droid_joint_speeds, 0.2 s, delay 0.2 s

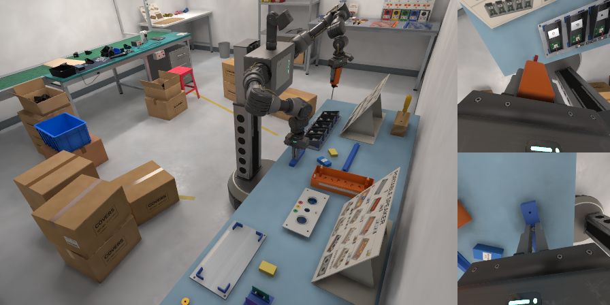R joints 106 63 -124 126 -70 -5 61, 384 -404 35, 0 1 -100, -100 3 0, 8. L joints 133 37 -110 134 -71 29 152, 390 236 245, 0 0 -100, -55 -83 0, 42. Torso joints 678. Base. Camera 765 -1593 931, -46 68 -57, 85 52 -6

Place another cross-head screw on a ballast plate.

[0.31, 0.04, 0.13, 0.17, -0.27, 0.29, 0.16, 1.00, 0.00, 0.01, 0.00, 0.01, 0.00, 0.00, 0.00, 0.71, 0.000, 0.000, 0.000, 0.00]
